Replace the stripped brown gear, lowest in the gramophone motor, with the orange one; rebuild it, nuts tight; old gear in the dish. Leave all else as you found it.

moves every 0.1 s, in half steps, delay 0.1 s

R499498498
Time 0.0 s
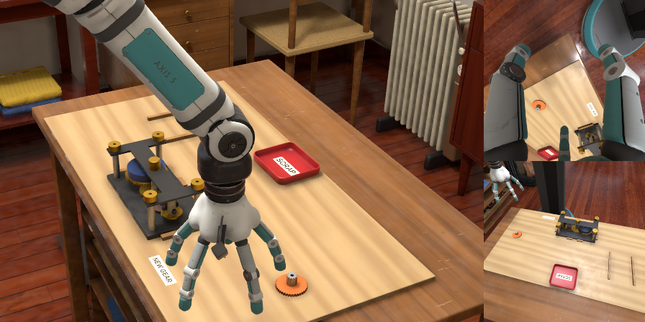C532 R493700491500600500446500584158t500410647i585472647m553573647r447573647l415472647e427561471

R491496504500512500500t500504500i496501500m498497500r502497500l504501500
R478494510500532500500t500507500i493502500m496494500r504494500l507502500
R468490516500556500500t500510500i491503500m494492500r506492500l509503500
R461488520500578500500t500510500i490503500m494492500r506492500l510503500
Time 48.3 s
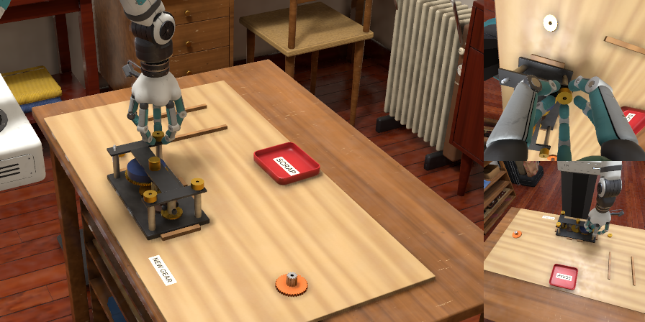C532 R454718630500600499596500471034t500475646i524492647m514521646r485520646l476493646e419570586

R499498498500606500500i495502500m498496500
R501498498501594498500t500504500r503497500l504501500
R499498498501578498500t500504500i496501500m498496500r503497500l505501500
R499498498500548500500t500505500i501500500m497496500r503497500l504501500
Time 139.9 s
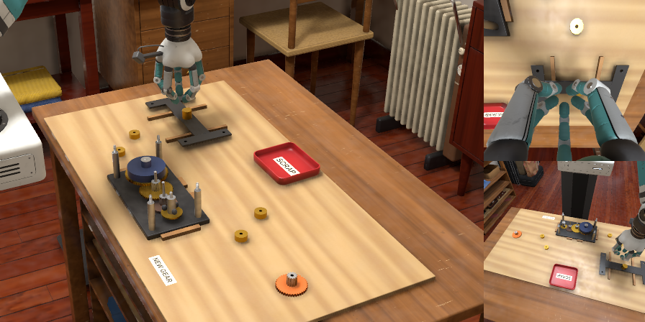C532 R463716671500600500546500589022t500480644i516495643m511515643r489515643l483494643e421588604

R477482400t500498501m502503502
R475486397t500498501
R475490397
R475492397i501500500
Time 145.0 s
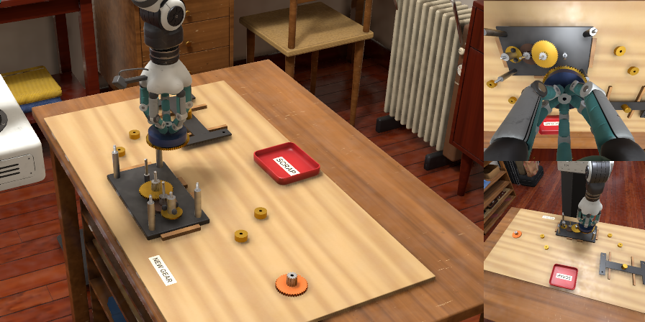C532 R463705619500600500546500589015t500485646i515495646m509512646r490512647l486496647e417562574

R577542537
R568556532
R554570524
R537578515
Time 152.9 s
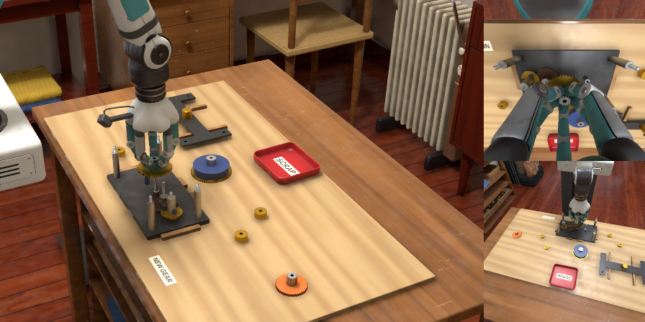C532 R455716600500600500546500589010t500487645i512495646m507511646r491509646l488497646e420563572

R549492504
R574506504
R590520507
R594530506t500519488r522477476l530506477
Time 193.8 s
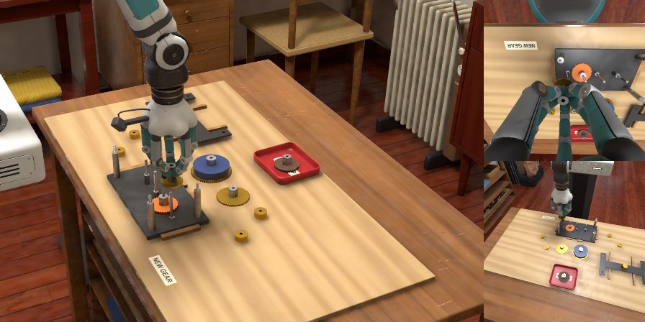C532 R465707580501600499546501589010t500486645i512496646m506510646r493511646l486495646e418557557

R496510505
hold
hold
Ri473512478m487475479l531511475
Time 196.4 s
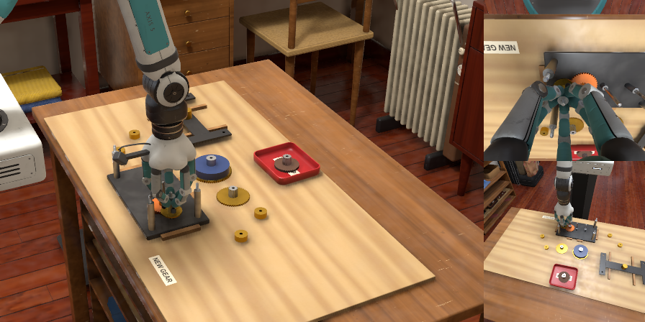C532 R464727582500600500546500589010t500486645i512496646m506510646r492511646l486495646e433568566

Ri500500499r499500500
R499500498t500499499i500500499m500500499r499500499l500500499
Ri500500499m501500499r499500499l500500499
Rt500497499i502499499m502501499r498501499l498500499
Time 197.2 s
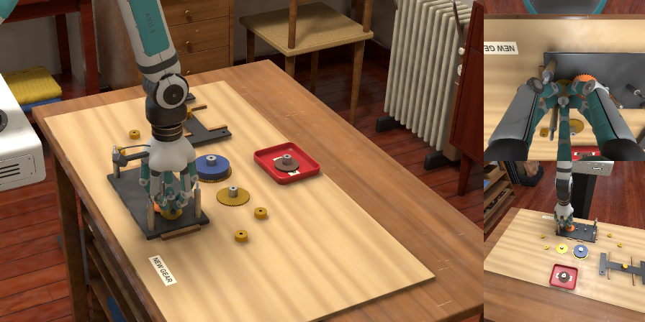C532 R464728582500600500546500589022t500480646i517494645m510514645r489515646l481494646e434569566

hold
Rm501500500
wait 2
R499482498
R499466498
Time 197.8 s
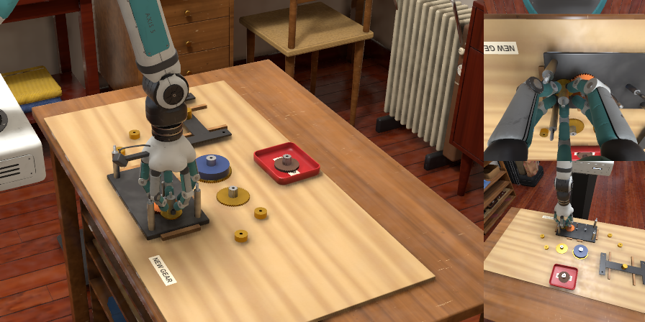C532 R464727582500600500546500589029t500478646i521493647m513518646r487518646l479493646e434569566

R499452498
R500446500t500499500i502500500m501501500r500501500l499500500
R504446501
R510450507
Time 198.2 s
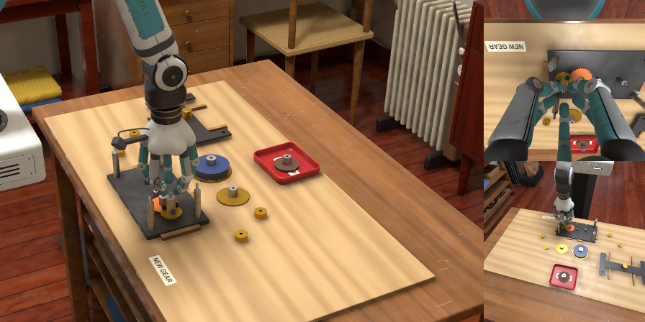C532 R464718582500600500546500589029t500478646i521493647m513518646r487518646l478493646e427563563

R531460521
R554472536
R571490550
R580506556
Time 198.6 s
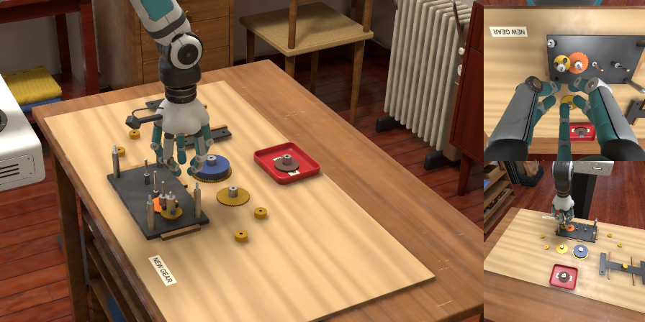C532 R473710588500600500546500589031t500477646i523493647m514519646r487519646l478493646e423561562

R581522559
R576534555
R564550545
R550560535
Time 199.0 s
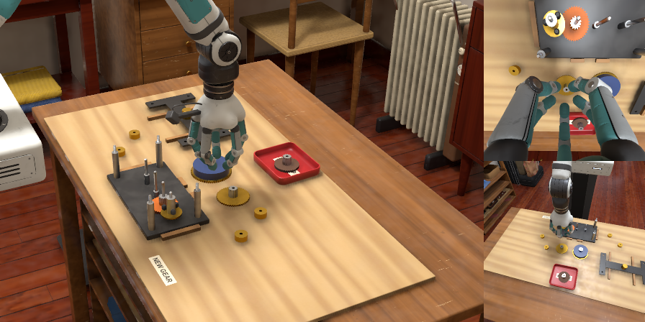C532 R490715600500600499546501589031t500477646i523493647m514519646r487519646l478493646e434570569

R530554519
R513540506
R502520499
hold
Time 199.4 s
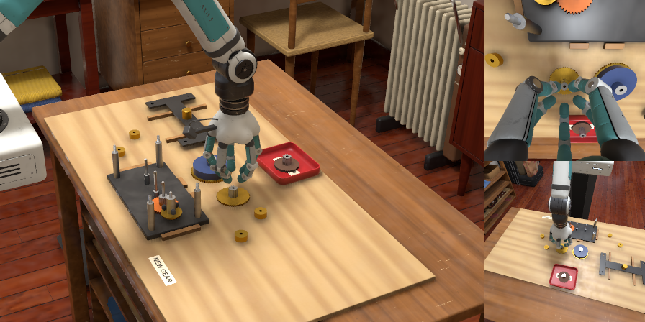C532 R495726604500600499546501589031t500477646i523493647m514519646r487519646l478493646e443581575

hold
hold
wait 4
R501512498
R501526498
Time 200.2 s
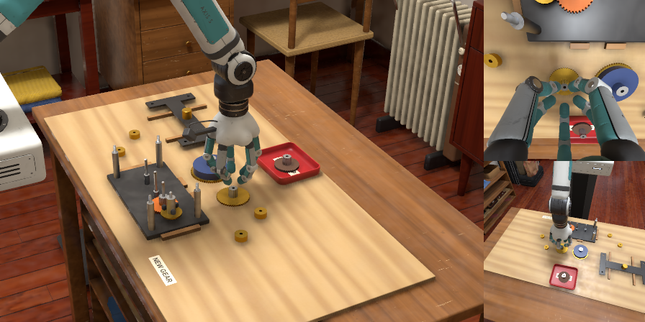C532 R495727604500600500546500589031t500477646i523493647m514519646r487519646l478493646e443581575

R499538498
R499540498
R499532498
R501518498
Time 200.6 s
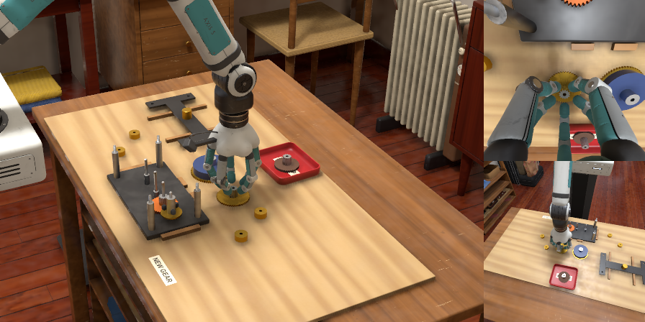C532 R495733604500600500546500589031t500477646i523493647m514519646r487519646l478493646e446586577

hold
R499500498
Rt500501500i498500500m499499500l501500500
Rt500504500i495501500m497496500r502497500l504501500
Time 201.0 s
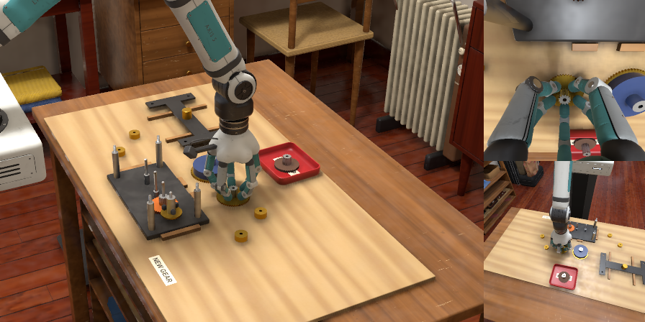C532 R496737604500600500546500589031t500477646i523493647m514519646r487519646l478493646e447588577

hold
Rt500504500i495502500m497496500l504501500
Rt500504500i495502500m497496500r502497500l504501500
Rt500504500i495502500m497496500r502497500l504501500
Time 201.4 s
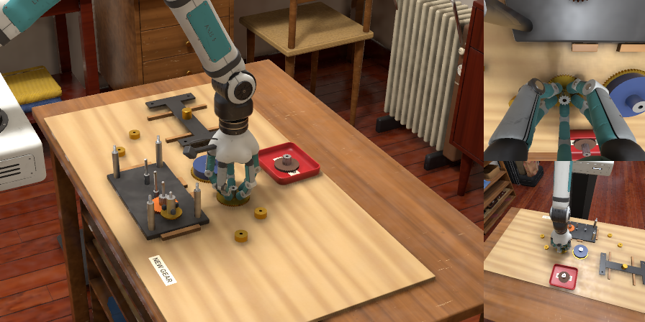C532 R495737604500600500546500589023t500481646i518494647m511515646r488517646l481494646e447588577

R501500498t500504500i495502499m497496500r502497500l504502500
Rt500505500i494502499m497496500r502496500l504502500
Rt500505500i499500499m500499499r502496500l504502500
Rt500499500m500500499r502496500l505501500
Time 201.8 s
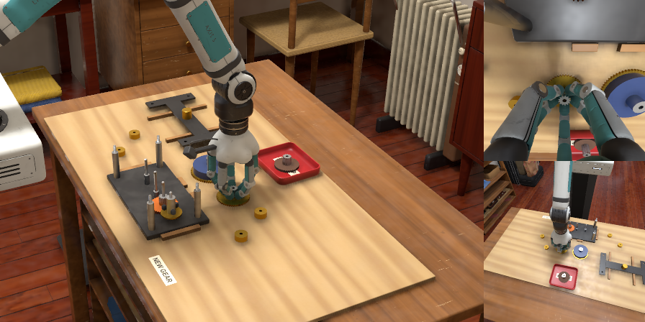C532 R495737604500600500546500589015t500485647i514496647m509512647r490513646l485495647e448588577

Rt500504497i493502496m495494496r503496497l506502497
Rt500513492i481506489m488484489r510487490l516505489
R499498498t500518489i475508483m485479484r513483485l521507484
Ri477508484m486480485l521506485
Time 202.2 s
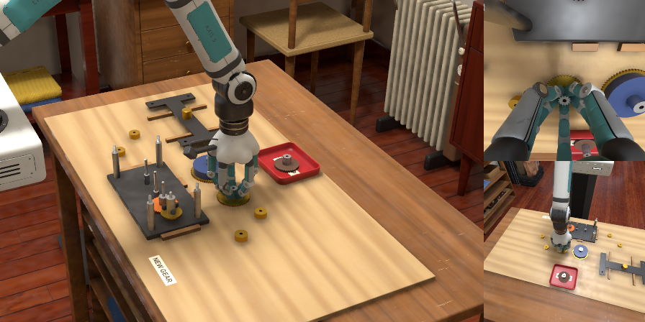C532 R496737604500600500546500589011t500487646i513495646m508511646r491511646l487496646e448588577

Rt500516491i478508485
Rt500515491i478509485r514484487
hold
R499496498
R499486498
R499474498
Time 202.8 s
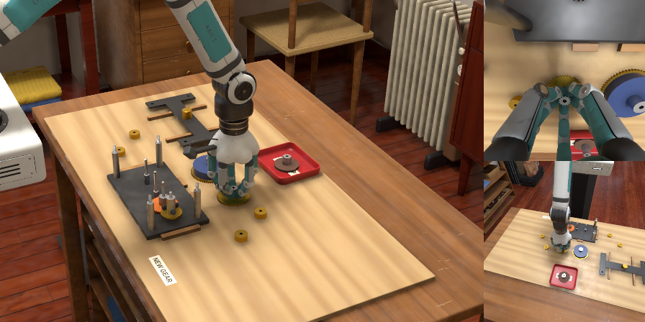C532 R496737604500600500546500589010t500488646i512495646m508511646r491511646l488497646e447588577

R490458497r514484486l521504485
R474446495
R450438494t500517489i476510482m485477482r516482484l524505483
R427438492t500519487i473511479m483475479r518480481l527506480
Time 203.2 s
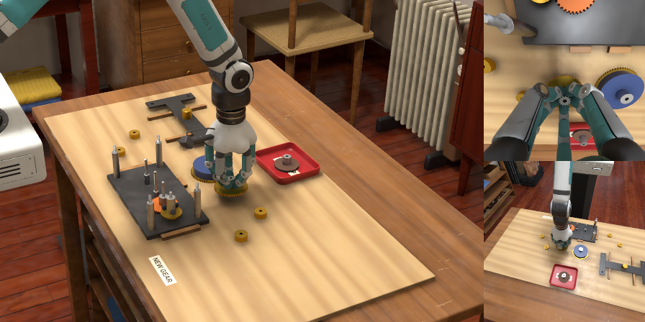C532 R493729604500600500546500589010t500488646i512495646m508511646r491511646l488497646e443582575

R413444490t500521485i471512476m482473476r519478478l529506478
R410452487
R406460488
R406468488t500521486
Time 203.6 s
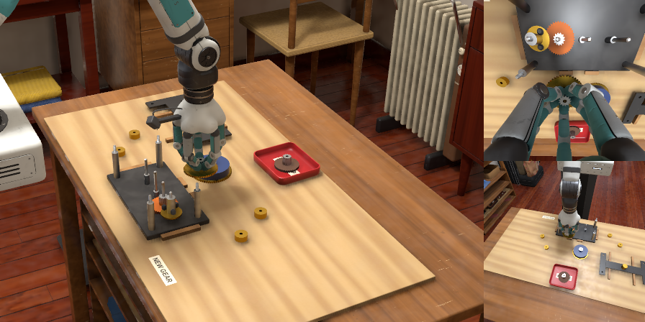C532 R476717602501600500546500589010t500488646i512496646m508511646r491510645l488497645e430569572

R414478488
R428490490
R454502493
R478510496
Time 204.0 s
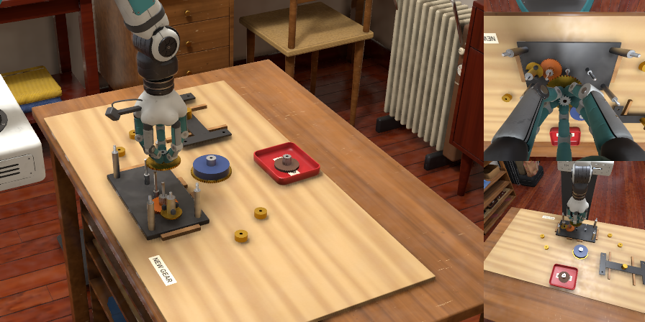C532 R458713600501600500546500589010t500488646i512496646m508511646r491510645l488497645e419561569

R493508496i471513477r520479479
hold
R499498498
hold
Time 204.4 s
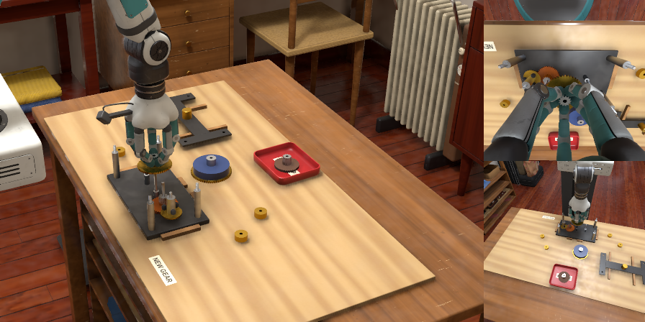C532 R455715600500600500546500589010t500488646i512496646m508511646r492511645l488497645e419561570

hold
R498506499
R498514499i471513476m482473475r520479478l529505478
R498516499
R501512498
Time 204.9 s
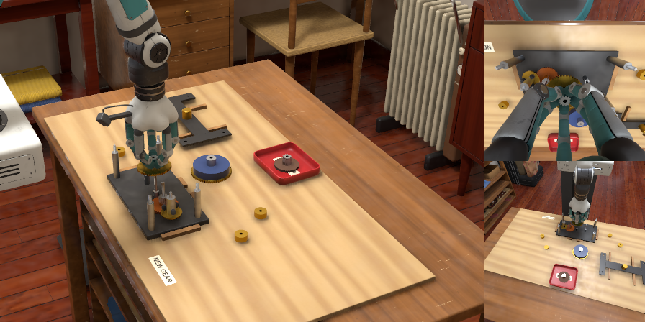C532 R454717600500600500546500589010t500488646i512496646m508511646r492511645l488497645e420562572

R501510498
R499508498
R499504498
hold
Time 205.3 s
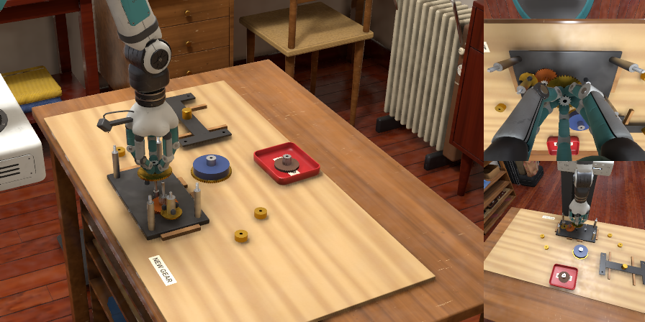C532 R455720600500600500546500589010t500488646i512496646m508511646r492510645l488497645e422564573

hold
hold
R499512498i471514475r521479478l529504478
R499526498
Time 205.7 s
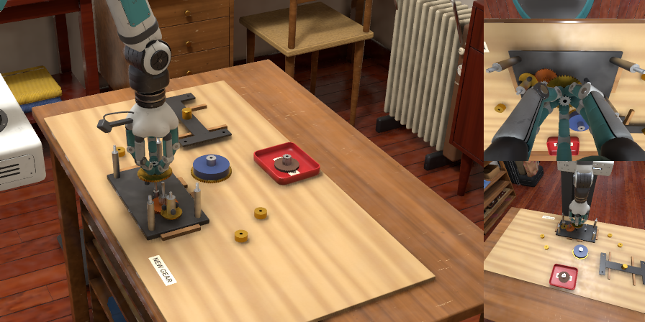C532 R455720600500600500546500589010t500488646i512496646m508511646r492510645l488497645e422564573

R499538498
R499540498
R499532498
R499522498t500516490i477510483m486478483r516483485l522503485
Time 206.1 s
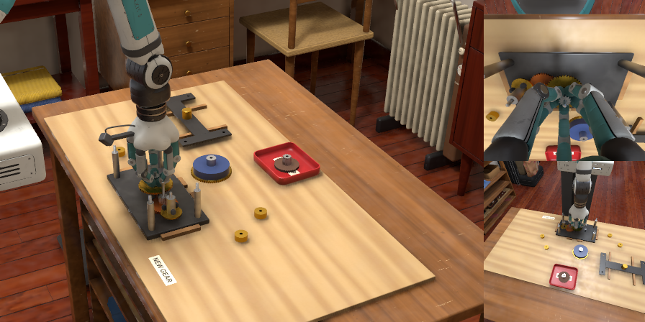C532 R455728600500600500546500589010t500488646i512496646m508511646r492510645l488496645e427569577

R499512498t500506497i492504495m495492495r506494496l508501496
R499504498t500499500i501500500m500501500r500501500l499500500
hold
Rt500500499m500500499r500500499
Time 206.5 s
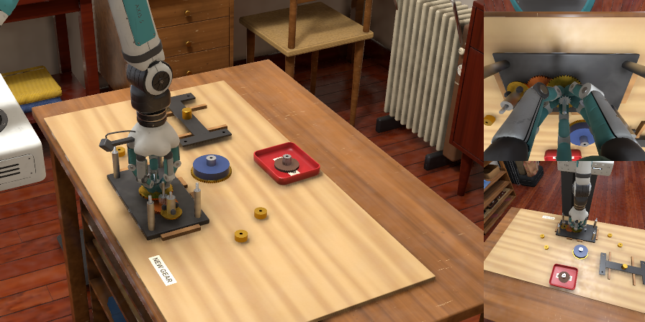C532 R455731600500600500546500589012t500487646i513495647m508512647r491511646l487496646e429572579

Rt500500499i500500499m500500499r500500499l500500499
Rt500497499i502499499m502502499r499502499l498499499
Rt500493500i508498500m505506500r496506500l494497500
Rt500491500i510497500m506507500r495508500l492496500
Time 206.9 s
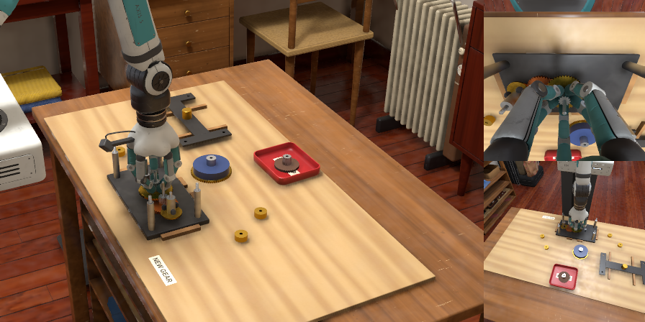C532 R455731600500600500546500589016t500485646i514495646m509513646r490513646l485496646e429572579

Rt500494501i507498501m504505501r497506501l494497501
Ri503499500m502502500r499502501l497499501
hold
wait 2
R499484498
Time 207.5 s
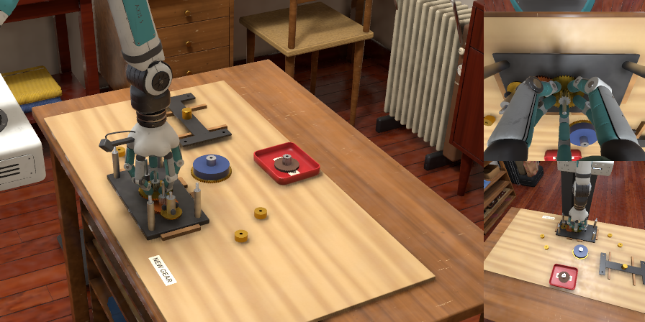C532 R455731600500600500546500589031t500477646i522492646m514519646r486519646l478493647e429572579

R499466498
R499452498
R499448498t500498500i502500500m501501500r499501500l498499500
R501450498
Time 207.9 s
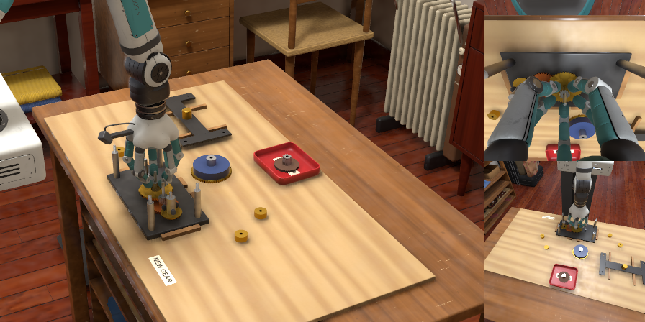C532 R455725600500600500546500589031t500477646i522492646m514519646r486519646l478493647e425567576

R504456501
R516468515r500501500l499500500
R531482530
R549494547
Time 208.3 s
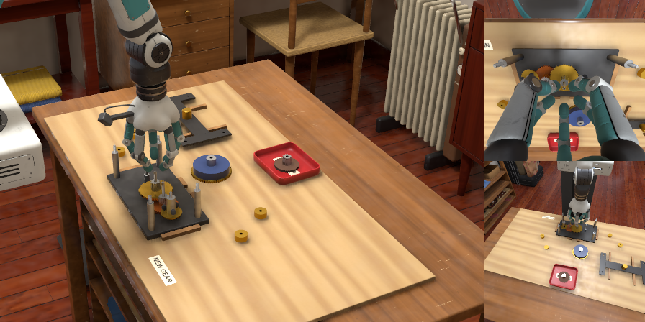C532 R456716602500600500546500589033t500475646i524492646m515520646r485520646l476492647e420563572

R561504561
R568512567
R570516568
R566518567
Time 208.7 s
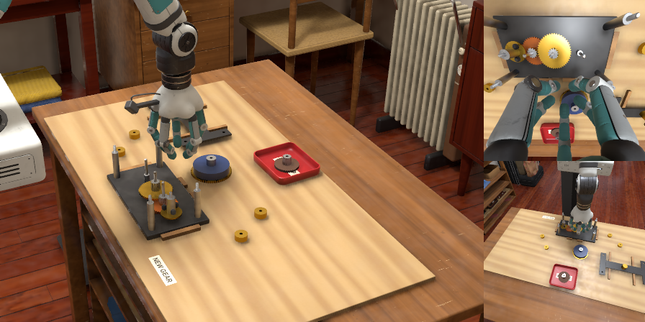C532 R468716614500600499546501589034t500475646i524492646m515520646r486520646l476492647e426569578

R560520561
R546518544
R528516527
R511508512
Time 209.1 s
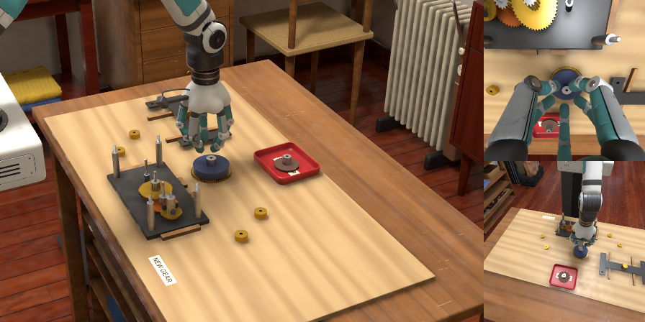C532 R480720626500600499546501589034t500475646i524492646m515520646r486520646l476492647e433579585

hold
hold
hold
R501512498
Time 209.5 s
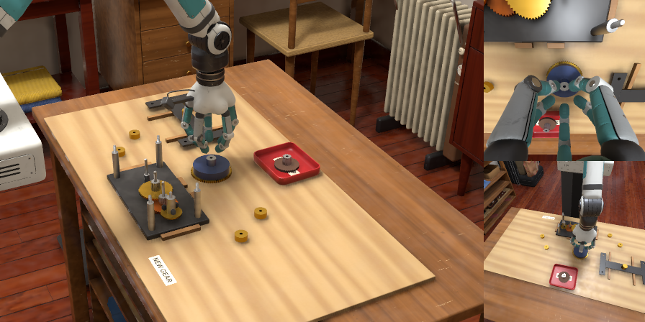C532 R483722629500600500546500589034t500475646i524492646m515520646r486520646l476492647e434581586

R501526498
R501538498
R499540498
R499530498
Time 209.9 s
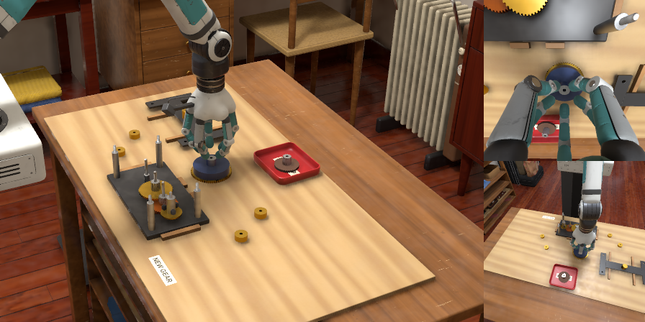C532 R483726629500600500546500589034t500475646i524492646m515520646r486520646l476492647e436584588

R499518498
hold
hold
R501498498t500501500i499500500m499499500r501499500l502501500
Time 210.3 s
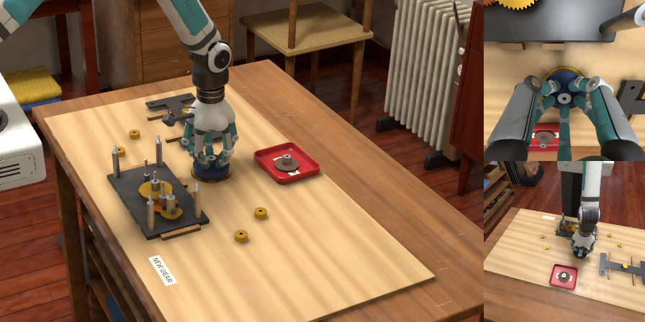C532 R483732629500600500546500589034t500475646i524492646m515520646r486520646l476492647e438587589

Rt500505500i496501500m497497500r503496500l505502500
R499500498
Rt500505500i496501500m497497500r503496500l505501500
Rt500505500i496501500m497496500r503496500l505501500
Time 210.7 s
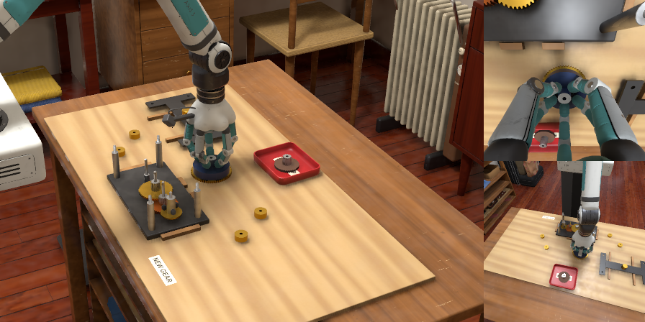C532 R483733629500600500546500589026t500480646i521493646m512517646r488517647l480494647e438587589

Rt500505500i496501500r503496500l505501500
Rt500505500i496501500m498496500r503496500l505502500
Rt500499500i496502500m497496500r500499500l506502500
Ri496502500m499498500l501500499
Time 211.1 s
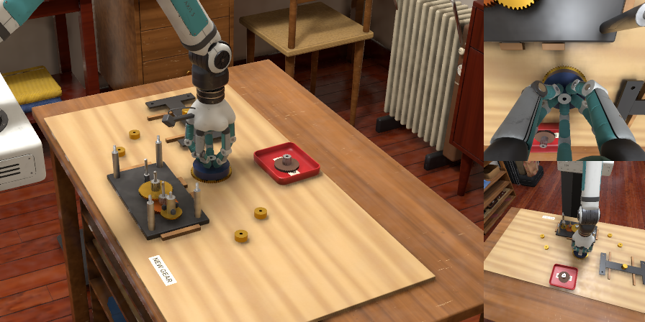C532 R483732629500600500546500589019t500483647i517494647m510514647r490514648l484495648e438587589

Rt500506497i494502497m496495497r505493496l508503496
Rt500516492i483506489m489485488r512483488l520507487
Rt500522487i474509480m484477480r518475480l529510479
Rt500517490i479507485m487481485r515480484l524508483
Rl524507484
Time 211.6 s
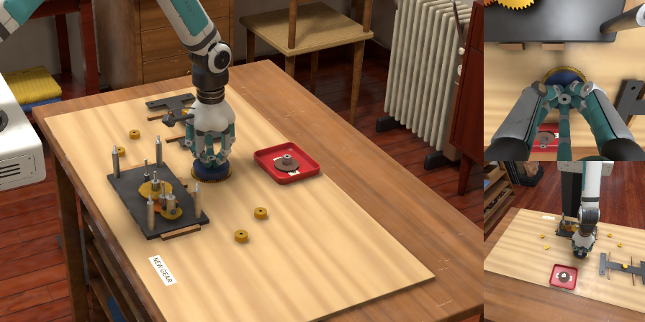C532 R483733629500600500546500589015t500485646i515495646m509513646r491513647l486496647e438587589

Ri480507487
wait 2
R501486498
R499470498
R495442495t500518489i479509485m486481484r515479483l525507482
R486418492t500520488i477510483m484479482r517476480l528508480
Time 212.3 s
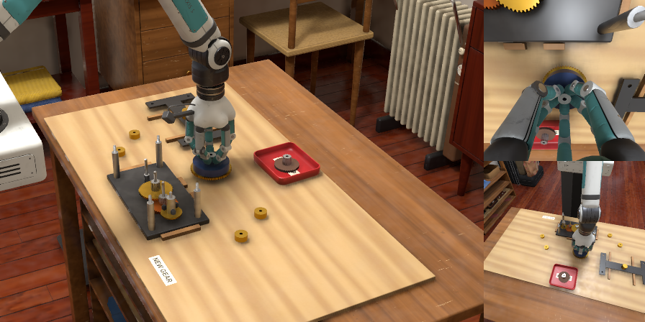C532 R483729629500600499546500589015t500485646i515494646m509512646r491513647l486496647e437586589

R468408482t500522486i474511480m483476479r518474477l531508477
R449412473t500523485i473511479m482475478r519473476l532509475
R433424464
R420440458
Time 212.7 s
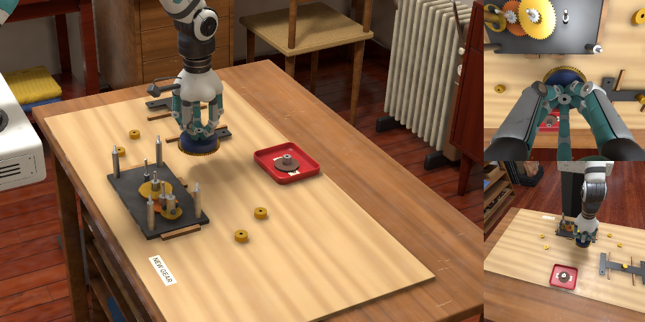C532 R475711625501600500546500589015t500485646i514495646m509513646r490513647l486496647e428572581

R411460456
R411476456
R420498458
R435514465
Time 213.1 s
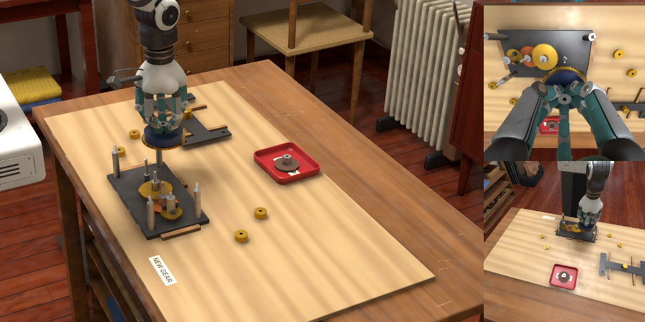C532 R456704616501600500546500589015t500485646i514495646m509513646r490512646l486496647e415561573

R460524478i473512479r521474475l532508475
R482524489
R493516494
hold
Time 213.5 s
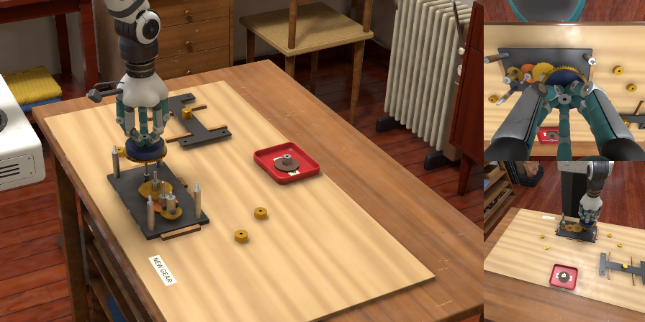C532 R449710612500600500546500589015t500485646i515495646m509513646r491513646l486496647e413560573

hold
hold
R501506498
R501516498
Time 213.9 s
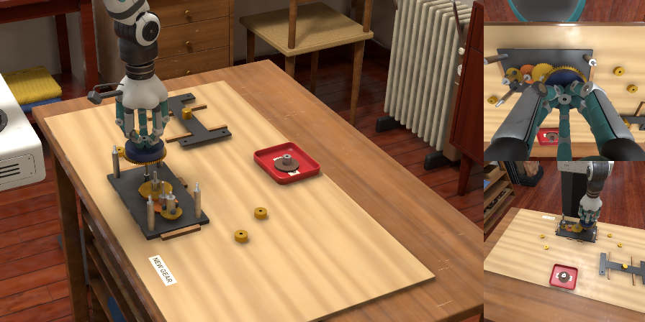C532 R449711612500600500546500589015t500485646i515495646m509513646r491513646l486496647e413560574

R501518498
R501512498i474512480l532507476
R499506496
hold
